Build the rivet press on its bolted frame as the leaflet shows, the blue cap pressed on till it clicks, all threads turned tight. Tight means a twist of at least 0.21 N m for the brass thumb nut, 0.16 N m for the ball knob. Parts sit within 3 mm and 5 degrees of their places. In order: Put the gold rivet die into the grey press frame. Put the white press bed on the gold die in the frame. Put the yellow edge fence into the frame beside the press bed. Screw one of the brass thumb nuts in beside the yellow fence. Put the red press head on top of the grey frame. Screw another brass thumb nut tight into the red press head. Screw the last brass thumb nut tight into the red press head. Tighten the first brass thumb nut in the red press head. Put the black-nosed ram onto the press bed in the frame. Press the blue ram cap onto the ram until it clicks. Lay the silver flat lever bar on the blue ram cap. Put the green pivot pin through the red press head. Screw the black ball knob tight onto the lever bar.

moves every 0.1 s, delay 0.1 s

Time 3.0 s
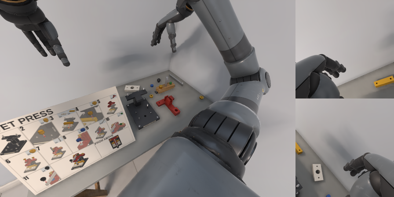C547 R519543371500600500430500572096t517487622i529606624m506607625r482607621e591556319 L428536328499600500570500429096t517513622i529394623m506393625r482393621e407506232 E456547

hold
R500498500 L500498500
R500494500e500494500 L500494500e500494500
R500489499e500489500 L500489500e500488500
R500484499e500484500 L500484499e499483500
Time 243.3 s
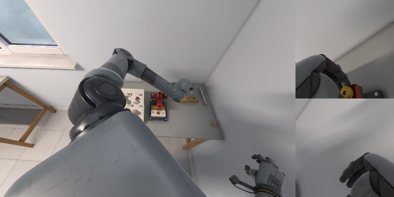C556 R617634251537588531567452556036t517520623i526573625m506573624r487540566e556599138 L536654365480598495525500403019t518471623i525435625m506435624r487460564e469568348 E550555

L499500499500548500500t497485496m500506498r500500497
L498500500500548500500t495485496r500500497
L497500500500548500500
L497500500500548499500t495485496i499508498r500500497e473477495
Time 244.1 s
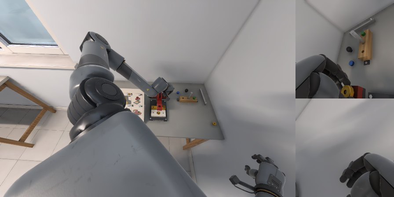C556 R618634251537588531567452557036t517520623i526573625m506573624r487540566e557599137 L535654365487598517419499442021t521472624i525433625m506436624r487460560e449554346 E550555

L502501501500457500500t500502500i500499500m500497500
L502500501500452500500t500502500i500498500m500497500e530521505
L502499501500451500500t500503500i500497500m500497500
L501500502500452501500
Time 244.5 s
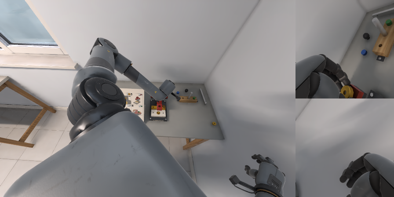C556 R617634251537588531567452556036t517520623i526573625m506573624r487540566e556599138 L535654365482598508459499409025t521474624i525432625m506433624r487460561e456560348 E550555

L501500501500452501500t498502500m500498500r500500503e535519500
L501499501501451501500t497501500r500500504
L501498501501462501500t496495500i500504500m500504500r500500506
L500500500500482501500
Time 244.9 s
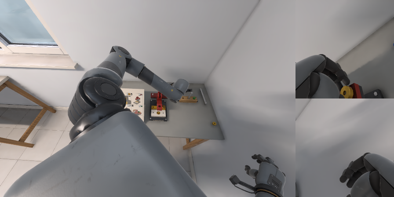C556 R617634251537588531567452556036t517520623i526573625m506573624r487540566e557599137 L536654366481598494530500405030t519477624i526430624m506431624r487460563e470568348 E550555

L500500500500496500500i500504500
Lt500497499i500501500m500501500
L499500499500511500500t501488497i500505499m500505498r500500498
L500500499500530500500t502478493i499509497m500510496r500500497
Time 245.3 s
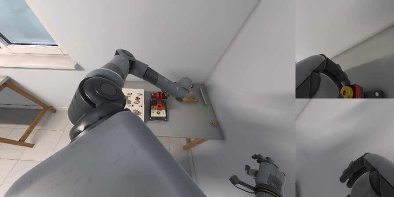C556 R617634251537588531567452557036t517520623i526573625m506573624r487540566e557599137 L536654366482598492542500409023t517473624i525433625m506434625r487460567e472570348 E550555

L499500499500543500500t502477492i499511496m500510495e474482503
L499499499501547500500i499511497m500511496r500500497
L499499500500548499500t498480493m500510496r500500497
L500499501500548499500t496480493i499514496
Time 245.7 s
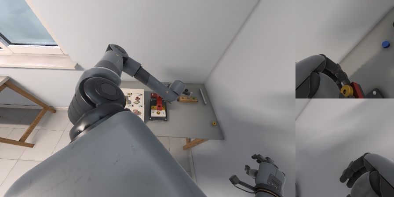C556 R617634251537588531567452556036t517520623i526573625m506573624r487540566e557599138 L535654365479598502491500400018t522469623i525433624m506436624r487460564e463565349 E550555

L500500500500548500500t493480494r500500497e469478496
L500500499500549500500t494481494i499513497m500505498
L500500499500539500500t498490497i499508498m500502499r500500499
R501500499 L500499500500520499500t502500500i500497501m500501500r500500502
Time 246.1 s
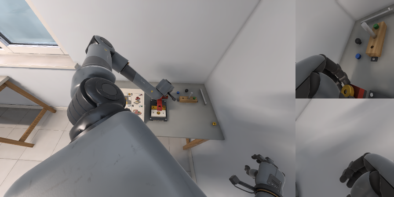C556 R617634251537588531567452557036t517520623i526573625m506573624r487540566e557599138 L535654365485598515429499430018t520470623i525433624m506438623r487460560e450556347 E550555

L502500499499498499500t504502500i500497500m500499500r500500502
L504500499499478500500t503503500i500497500m500498500e513506504
L504500499499467500500t501502500i500497500m500497500e520512505
R501501500 L503499499500463500500t501502500i500497500m500497500e523514505
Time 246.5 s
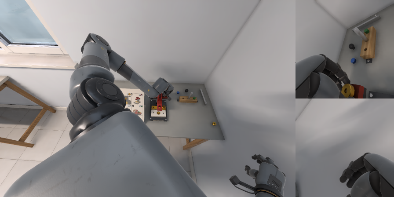C556 R618634251537588531567452557036t517520623i526573625m506573624r487540566e557599137 L535654365486598515427499432023t521473623i526429625m506437624r487460562e450555347 E550555

L502500500500461500500t500503500i500497500m500496500
L501500501500462500500i500499500m500496500
L500499501500470501500t500502500
L500499500501485501500t499501500i500501500m500498500r500500501
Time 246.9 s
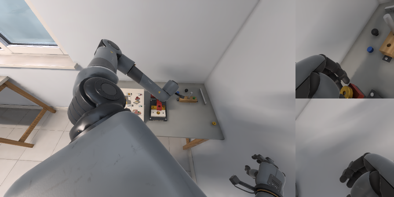C556 R617634251537588531567452557036t517520623i526573625m506573624r487540566e556599137 L535654365481598505473500404030t522476623i526426625m506432624r487460562e459562348 E550555

Lt497501500i500501500m500498500r500500503
Lt496502500r500500504
Li500501500m500498501
Lr500500502
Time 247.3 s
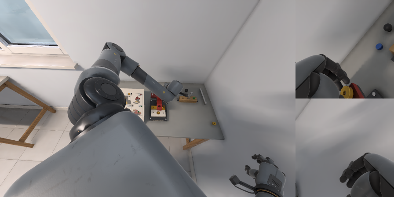C556 R617634251537588531567452557036t517520623i526573625m506573624r487540566e557599138 L536654365480598503486500401032t519477623i526427625m506430624r487460565e462564348 E550555

Li500501500
L500501500t499500500
hold
hold
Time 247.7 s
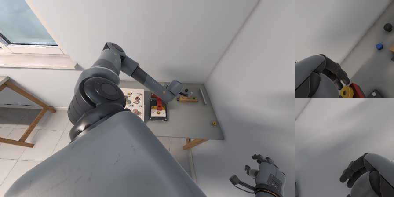C556 R617634251537588531567452557036t517520623i526573625m506573624r487540566e556599137 L535654365479598503486500401033t517478623i526428625m506428625r487460566e462564348 E550555

hold
L500500500499490500500t500499500i500502500m500501500
L501500499499481500500t500492499i500505499m500504499r500500499
L501500499500486500500t500496500i499506500m500505500r500500501
Lt500492500i499510500m500510500
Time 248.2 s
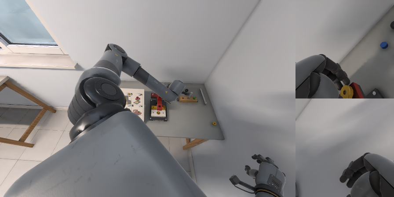C556 R618634251537588531567452557036t517520623i526573625m506573624r487540566e557599137 L536654365480598500500500400030t517476623i526430625m506429625r487460566e465566348 E550555

Lt500491500i500499500m500511500r500500501
R499499500 Lt501493498i500504498m500503498r500500499
Lt502481493i499510496m500507495r500500497
Lt504469486i499518494m500513492
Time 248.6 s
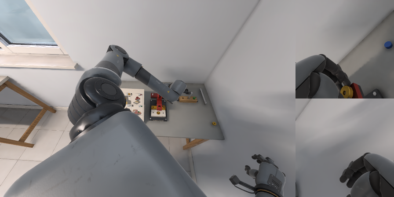C556 R618634251537588531567452557036t517520623i526573625m506573624r487540566e557599137 L536654365480598499504500400021t517471624i525433625m506435626r487460567e465566348 E550555

Lt503471488r500500497
Lt502479492i499513496m500510496r500500497
L500499500t502480493r500500497
Lr500500497
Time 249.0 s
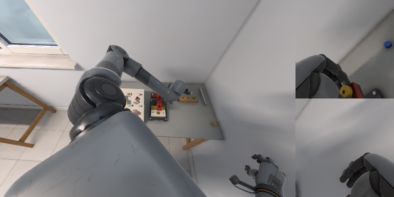C556 R617634251537588531567452557036t517520623i526573625m506573624r487540566e556599138 L536654365479598499504500400018t517469622i525434624m506435624r487460563e465566348 E550555

Lr500500497
hold
Lr500499497
hold
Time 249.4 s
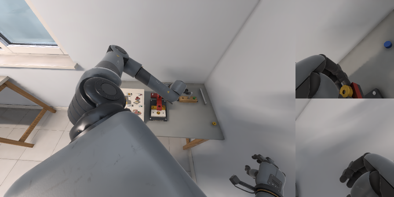C556 R617634251537588531567452557036t517520623i526573625m506573624r487540566e557599137 L536654365479598499504500400019t517470623i525434624m506435624r487460559e465566348 E550555

hold
hold
Lr500499499
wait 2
L500499499499505500500
L500499499500511500500
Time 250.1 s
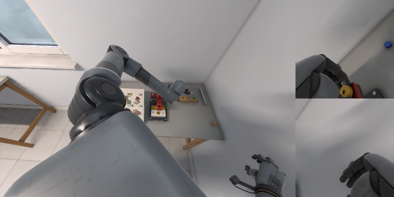C556 R617634251537588531567452557036t517520623i526573625m506573624r487540566e557599137 L536654365479598499504500400019t517470623i525434624m506435624r487458557e465566348 E550555

L499499498500513500500r500499500e493491501
L500499498500514500500t503475490i499515495m500511495
L500499499500514500500t503472488i499518494m500513494
L500499498500514500500t502469486i498520493m500514493
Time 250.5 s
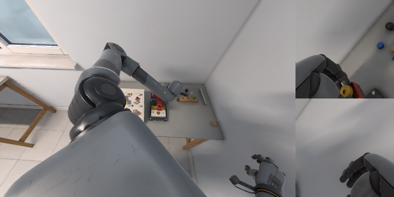C556 R617634251537588531567452557036t517520623i526573625m506573624r487540566e557599137 L535654365479598503487500401019t518470623i525433625m506435624r486457556e462564348 E550555

L500499498499514500500
L501499499499513500500i498522492m500513494
L501499499499508500500t499471487i498523492
hold
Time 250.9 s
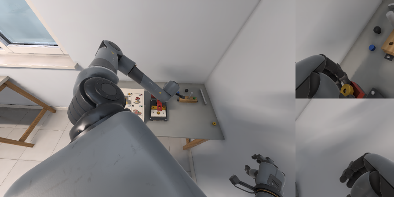C556 R618634251537588531567452557036t517520623i526573625m506573624r487540566e557599137 L535654365480598506468500405018t522468622i526431625m506437623r486457556e459562348 E550555

R501500499
L503499498t496471487
hold
R500500500 L502499499499503499500
L502499499499507499500
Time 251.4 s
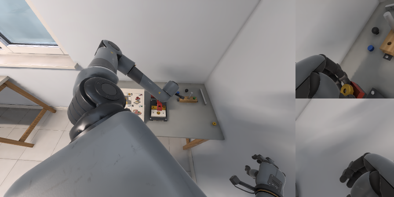C556 R618634251537588531567452557036t517520623i526573625m506573624r487540566e557599137 L535654365480598507467500406018t522468622i526430625m506437623r486457556e458561348 E550555

L501499498499511500500
L501499498500513500500t495471487i498525491
L502499498499513500500
L503499498499510499500
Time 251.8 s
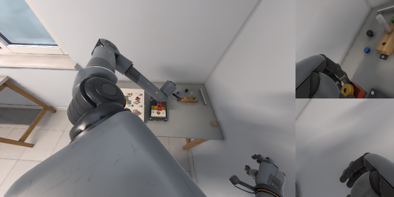C556 R618634251537588531567452557036t517520623i526573625m506573624r487540566e557599137 L535654365481598510453500412018t516468622i526429626m506438623r486457556e455560347 E550555

Lm500509496
L504499497
Lt509471488i498530489m500510496
Lt508478492i498522493m500507497
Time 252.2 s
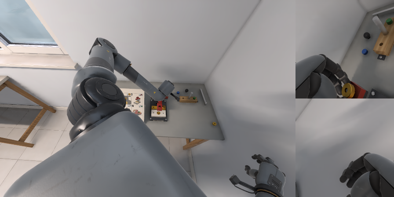C556 R618634251537588531567452557036t517520623i526573625m506573624r487540566e557599137 L535655365482598511450501413013t509465620i526430625m506441622r486457556e454559347 E550555

Lt503493498i499508498m500502499
Lt500501500i500499500m500499500
Lt500501500i500498500m500498500
Lt500502500i500498500m500498500
Lt500502499i500498499m500498499
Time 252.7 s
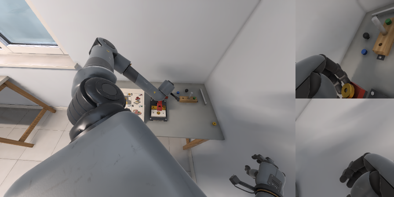C556 R618634251537588531567452557036t517520623i526573625m506573624r487540566e557599137 L535654365482598510450500414017t508467621i526428626m506438623r486457556e454559347 E550555

Lt502507500i500495499m500494499r500501502
Lt505509501m500491500r500501505
Lt506508502i500498500m500490501r500501505
Lt505505502i500502500m500493502r500501505
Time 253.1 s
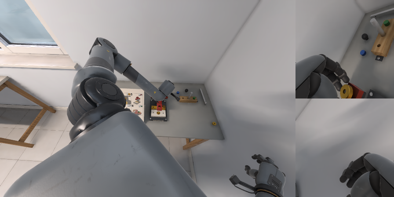C556 R617634251537588531567452557036t517520623i526573625m506573624r487540566e557599137 L535654364483598510449500414030t511474621i526424625m506430623r487458560e454559347 E550555

Lt504503502i500504500m500498502r500501505
R499500501 L498500501m500501501r500501504
Lr500501503
hold
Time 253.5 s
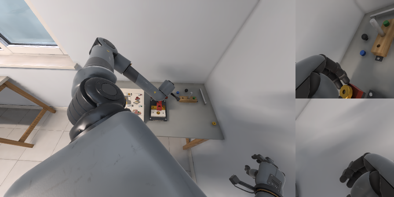C556 R617634251537588531567452557036t517520623i526573625m506573624r487540566e557599138 L535654365482598510449500414035t516478623i526427625m506427625r487459565e454559348 E550555

hold
L500496500r500500501
R500500499 L501493500
L501492500
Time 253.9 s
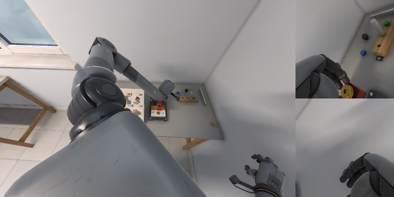C556 R617634251537588531567452556036t517520623i526573625m506573624r487540566e556599138 L535653365482598510449500414034t516479624i526428625m506427625r487460566e454559348 E550555

L500491500
L500488500
L502485501
L508484507
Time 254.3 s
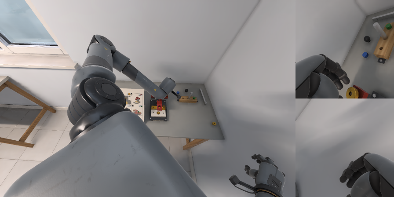C556 R617634251537588531567452557036t517520623i526573625m506573624r487540566e556599138 L535649365482598510449500414034t516479624i526428625m506427625r487460567e453556348 E550555

L516484512e509493503
L523488517e516498504
L525493520e519503504
L523496518e518504503
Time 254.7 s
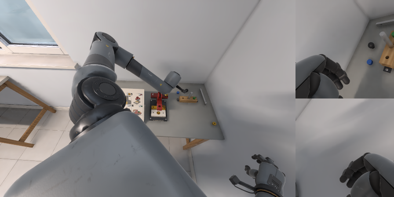C556 R617634251537588531567452556036t517520623i526573625m506573624r487540566e556599138 L543643371482598510450499414034t516479624i526428625m506427625r487460567e456554349 E550555

L518497514e514504502
L510498508500500500500e508502501
Le504499501
R500499500
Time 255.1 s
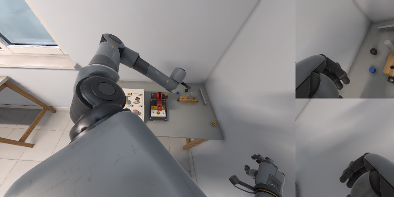C556 R617634251537588531567452557036t517520623i526573625m506573624r487540566e556599138 L549642376482598509450499414034t516479624i526428625m506427625r487460567e462556350 E550555

hold
hold
B500500506
B500500518
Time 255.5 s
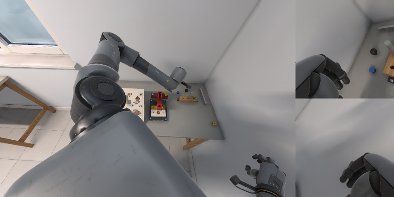C556 R618633251537588531567452557036t517520623i526573625m506573624r487540566e557599137 L549641376482598509449499414034t516479624i526428625m506427625r487460567e463555350 E550555

B500500532
R499500501 L498500501 B500500545
L497500501 B500500555
R499499502 B500500563
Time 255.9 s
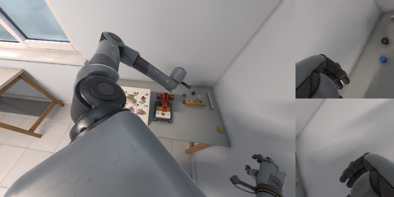C556 R617634251537588531567452556036t517520623i526573625m506573624r487540566e555599136 L549641376482598510450499414034t516479624i526428625m506427625r487460567e465555350 E550555

B500500569
B500500574
L499500500 B500500577
B500500578
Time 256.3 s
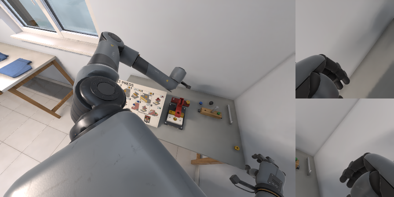C556 R617633252537588531567452556036t517520623i526573625m506573624r487540566e554599136 L549641376482598509450499414034t516479624i526428625m506427625r487460567e466554351 E550555

B500500576
B500500571
B500500565
L501499499 B500500556
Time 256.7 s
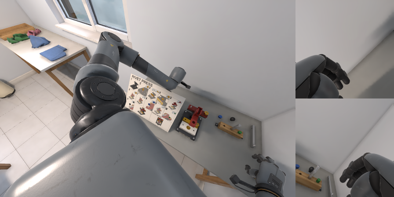C556 R617633252537588531567452557036t517520623i526573625m506573624r487540566e555599136 L548641376482598509450499414034t516479624i526428625m506427625r487460567e465554350 E550555

B500500547
R500500499 B500500535
B500500523
L502500499 B500500510
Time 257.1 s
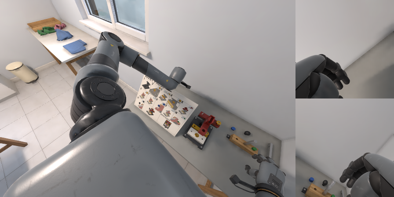C556 R617633251537588531567452557036t517520623i526573625m506573624r487540566e556599137 L549641376482598509449499414034t516479624i526428625m506427625r487460567e463554350 E550555

R501500498
hold
hold
hold
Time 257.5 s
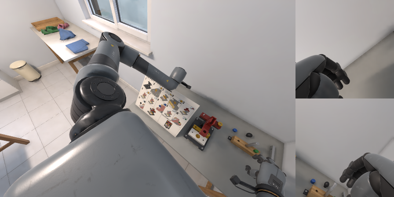C556 R617633251537588531567452556036t517520623i526573625m506573624r487540566e557599138 L549641376482598509449499414034t516479624i526428625m506427625r487460567e462555350 E550555

hold
R504504496499500500500t500497500i500503500m500503500
R509509491498501501500
R513514487497501502500t500497500
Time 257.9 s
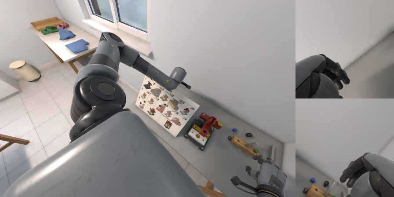C556 R619635250537588530567452557039t517519623i526574625m506575624r487540566e557599137 L549641375482598509449499414034t516479624i526428625m506427625r487460567e463555350 E550555

R517518484496501502500
R522523479495502503500
R525526476493503504500e515488496
R527528475491503505500
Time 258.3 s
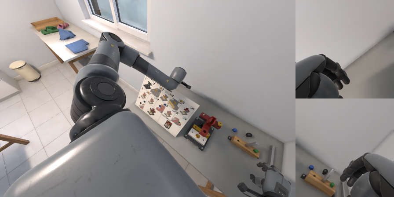C556 R627644242533591523570459558042t517518623i526576625m506576624r487540566e559596136 L549641376482598509449499414034t516479624i526428625m506427625r487460567e462555350 E550555

R529529473490504506500
R529530473489504507500
R529530473489504507500
R529530473489504507500
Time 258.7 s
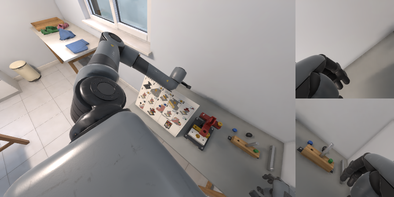C556 R638657230525597507576475560042t517517623i526576625m506576624r487540566e568591136 L549641376482598510449499414034t516479624i526428625m506427625r487460567e462555350 E550555

R528530473489504507500
R528528474491504506500e522493510
R527527475492503505500
R523524478494502504500
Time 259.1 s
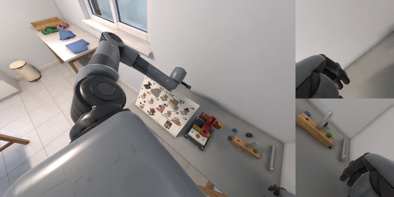C556 R650670218515598492581492558042t517517623i526576625m506576624r487540566e578587139 L549641376482598509450499414034t516479624i526428625m506427625r487460567e462555350 E550555

R519519482495502503500
R514514487497501502500
R510510491498501501500
R505506494
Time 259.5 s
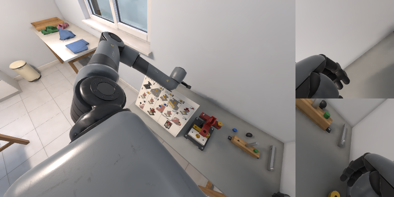C556 R658679211511598485583499556042t517517623i526576625m506576624r487540566e582588143 L549641376482598509450499414034t516479624i526428625m506427625r487460567e462555350 E550555

hold
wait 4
R500500501
hold
hold
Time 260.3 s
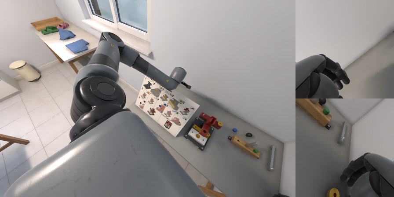C556 R659680210511598485583500556042t517517623i526576625m506576624r487540566e583588144 L549641376482598509450499414034t516479624i526428625m506427625r487460567e462555350 E550555

hold
R497504500
R496509499
R496511499500500501500
R498510499
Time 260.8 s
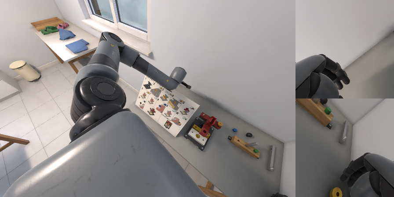C556 R658681210511598485583500556042t517517623i526576625m506576624r487540566e582590145 L549641376482598509450499414034t516479624i526428625m506427625r487460567e462555350 E550555

R500507500
R500505500t500503500i500497500m500498500
R500504500t500505500
R500504500t501514498i499492499m500494499r500500498
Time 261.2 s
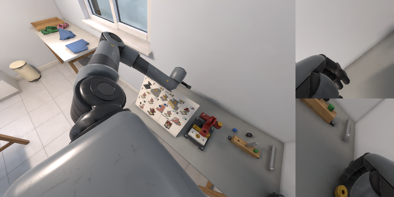C556 R657685210510598485583500556042t517518623i526576625m506576624r487540566e581592146 L549641376482598509450499414034t516479624i526428625m506427625r487460567e462555350 E550555

R500502500t500502500i500498500m500499500r500500501
Rt500498500m500499500r500500501
Rt499498501i500498500m500499501
Rt500502501i499494500m500492501
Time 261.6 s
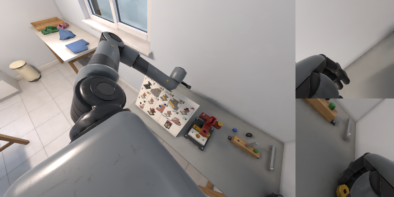C556 R657686210510598485583500556032t517524623i526571625m506573624r487540567e581592146 L549641376482598509450499414034t516479624i526428625m506427625r487460567e462555350 E550555

Rt500504500m500490500
Rt500505500i499495500m500494500
Rt500505500i500496500m500496500
Rt500507499i500496499m500496499r500500499
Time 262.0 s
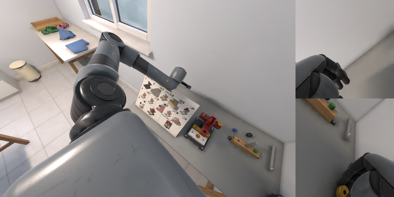C556 R657686210510598485583500556024t517525624i525566625m506565625r487540567e581592146 L549641376482598509450499414034t516479624i526428625m506427625r487460567e462555350 E550555

Rt502521493i499490496m500489495r500500497
Rt502524491i499488496m500488494
Rt502520493i499491497m500490495r500500497
Rt502520494i499490498m500488496r500500497
